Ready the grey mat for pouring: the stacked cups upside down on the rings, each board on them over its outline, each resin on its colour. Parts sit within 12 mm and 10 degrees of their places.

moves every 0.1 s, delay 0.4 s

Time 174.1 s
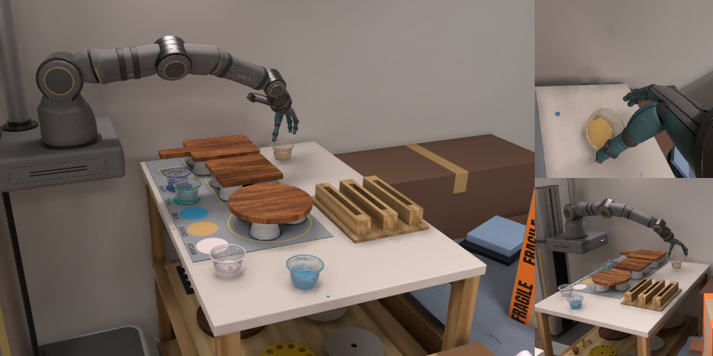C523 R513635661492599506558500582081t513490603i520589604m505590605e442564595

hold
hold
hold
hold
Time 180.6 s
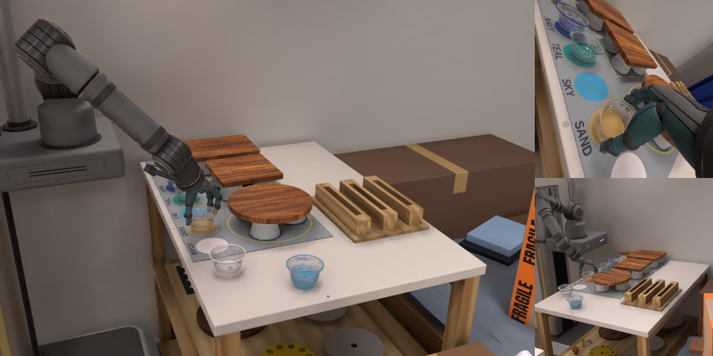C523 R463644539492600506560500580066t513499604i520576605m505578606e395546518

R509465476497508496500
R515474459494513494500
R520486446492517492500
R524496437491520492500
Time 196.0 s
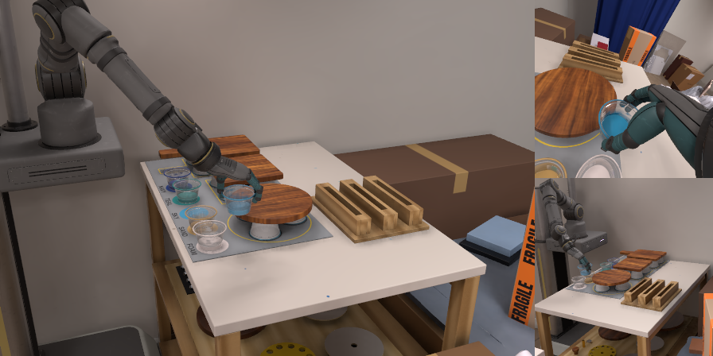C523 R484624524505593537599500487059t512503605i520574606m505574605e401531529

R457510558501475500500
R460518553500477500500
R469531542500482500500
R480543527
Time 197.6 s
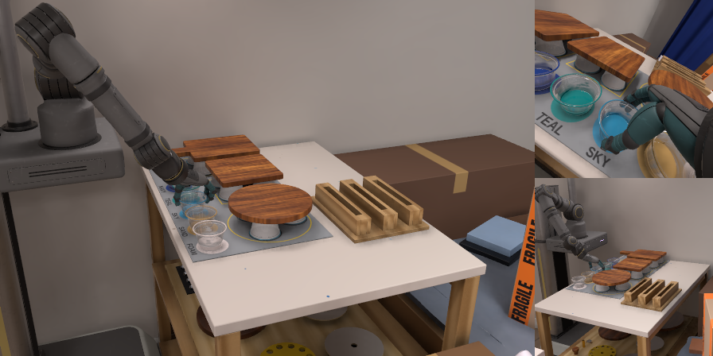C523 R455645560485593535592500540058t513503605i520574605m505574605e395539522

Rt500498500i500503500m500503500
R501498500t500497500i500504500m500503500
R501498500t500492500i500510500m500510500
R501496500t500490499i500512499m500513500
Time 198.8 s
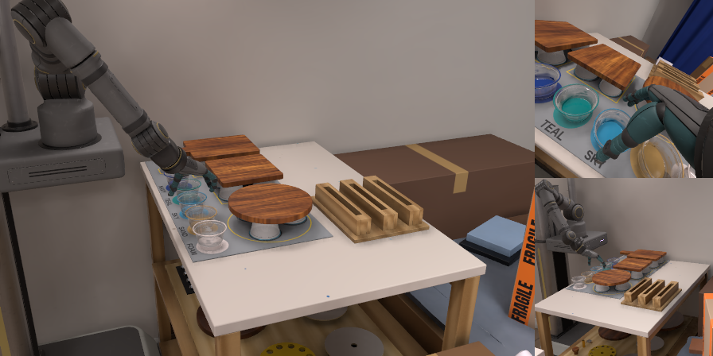C523 R455635559485593534592500540081t513489603i520589604m506590605e393532526

R486467497
hold
hold
hold
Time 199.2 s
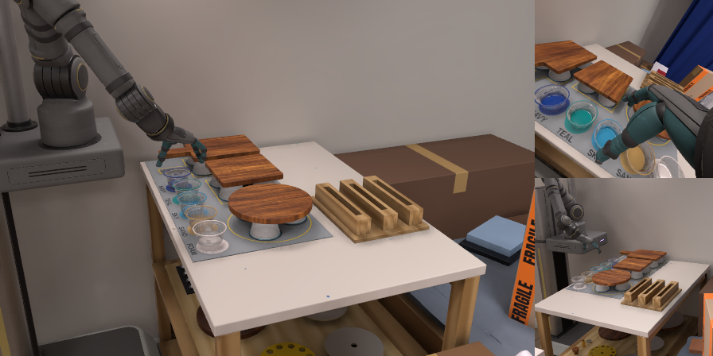C523 R449615557485593534592500539081t513489603i520589604m506590605e384516541

hold
hold
hold
hold
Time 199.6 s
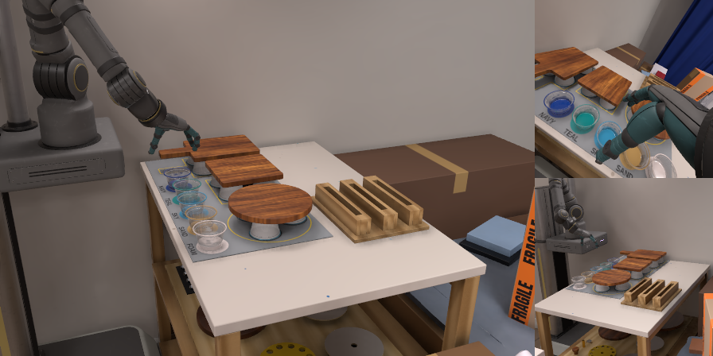C523 R446609557485593534592500540081t513489603i520589604m506590605e381511551

hold
hold
hold
hold
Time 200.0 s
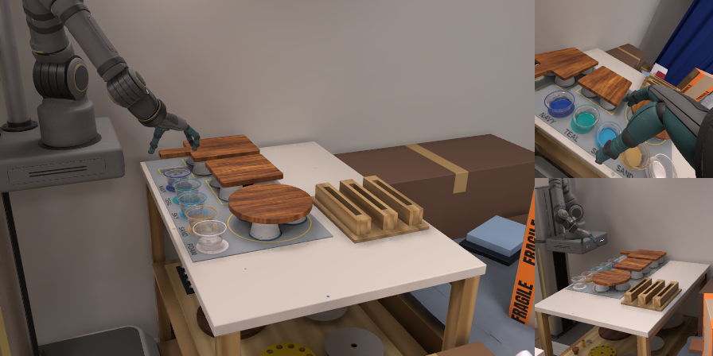C523 R446609556485593535592500540081t513489603i520589604m506590605e381511552

hold
hold
hold
hold
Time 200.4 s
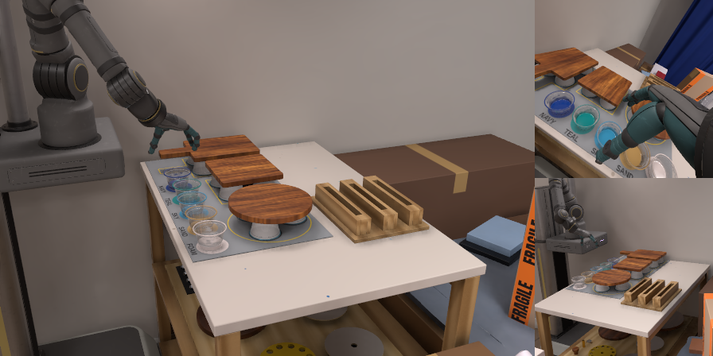C523 R446609556485593535592500540081t513489603i520589604m506590605e381511552

done
